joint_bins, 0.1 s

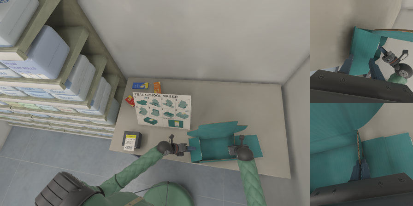R joints 9 35 -32 102 34 -64 -1, 678 -235 43, 36 24 -90, 56 -83 0, 4. L joints -14 13 -24 117 34 -54 54, 518 -9 92, 44 -65 -62, 35 -51 79, 46. Torso joints 938. Base. Camera 324 -118 1325, 27 36 -89, 50 -84 -19

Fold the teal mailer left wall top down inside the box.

128 128 128 128 128 128 128 0 134 122 125 126 112 108 138 109 128 128 128 128
